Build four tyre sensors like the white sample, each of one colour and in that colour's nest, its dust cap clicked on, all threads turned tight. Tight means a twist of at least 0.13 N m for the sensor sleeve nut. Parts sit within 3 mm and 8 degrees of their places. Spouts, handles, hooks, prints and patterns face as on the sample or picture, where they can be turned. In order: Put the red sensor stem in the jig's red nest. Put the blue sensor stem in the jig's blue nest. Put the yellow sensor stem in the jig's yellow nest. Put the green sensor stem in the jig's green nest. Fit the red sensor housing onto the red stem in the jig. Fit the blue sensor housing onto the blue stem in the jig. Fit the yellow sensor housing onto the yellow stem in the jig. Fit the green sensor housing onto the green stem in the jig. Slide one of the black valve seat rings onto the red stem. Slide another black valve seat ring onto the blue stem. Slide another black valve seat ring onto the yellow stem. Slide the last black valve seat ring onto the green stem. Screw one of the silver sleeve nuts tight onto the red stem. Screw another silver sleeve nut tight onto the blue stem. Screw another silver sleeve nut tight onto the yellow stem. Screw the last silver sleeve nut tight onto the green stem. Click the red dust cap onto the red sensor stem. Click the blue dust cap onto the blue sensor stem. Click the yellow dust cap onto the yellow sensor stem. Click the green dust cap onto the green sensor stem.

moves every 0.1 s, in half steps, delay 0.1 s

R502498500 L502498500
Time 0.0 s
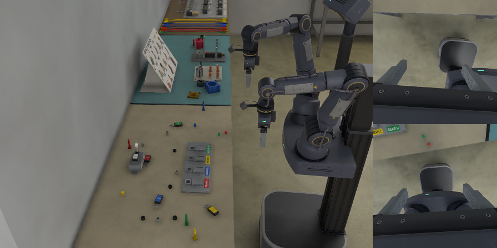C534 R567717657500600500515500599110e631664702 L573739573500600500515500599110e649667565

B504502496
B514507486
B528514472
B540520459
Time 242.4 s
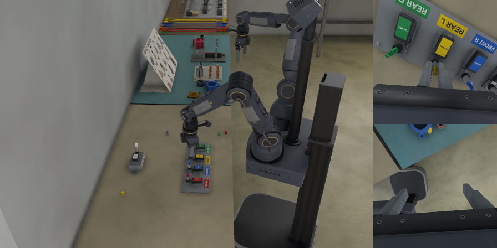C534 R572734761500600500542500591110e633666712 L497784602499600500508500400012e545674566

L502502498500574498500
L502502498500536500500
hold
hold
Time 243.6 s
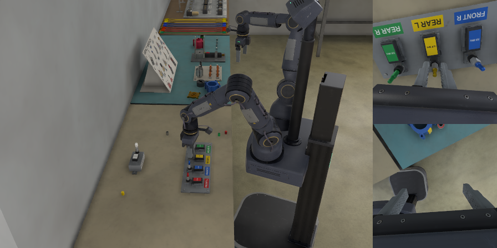C534 R572734761500600500542500591110e633666712 L497784602500600500474500403022e545675565

L502498500500392500500
L500498498500384500500
L502498498500384500500
L502498500500384500500
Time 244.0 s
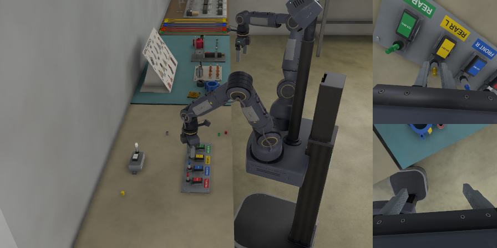C534 R572734761500600500542500591110e633666712 L497784602500600500546500411022e545674568

L502498500500382500500
L502498500500382500500
L502498500500384500500
L502498500500382500500
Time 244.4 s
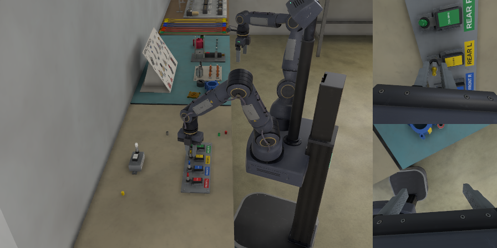C534 R572734761500600500542500591110e633666712 L497784602500600500597500475022e546672570

L500500498500382500500
L500500498500384500500
L502498500500384500500
L502498500500382500500
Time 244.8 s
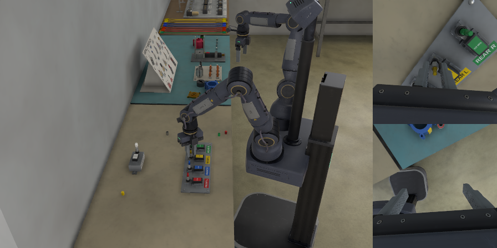C534 R572734761500600500542500591110e633666712 L497784602500600500584500555022e546671573

L502498500500380500500
L502498498500382500500
L502498498500384500500
L502498500500382500500
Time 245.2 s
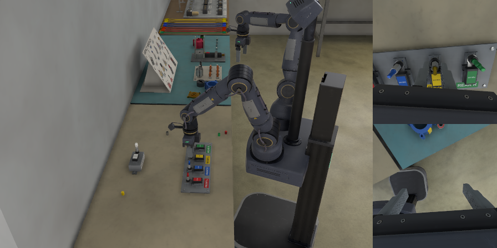C534 R572734761500600500542500591110e633666712 L497784602500600500515500599022e547670576

L502500500500382500500e500498506
L500500500500384500500
L502500498500382500500
L502498500500382502500
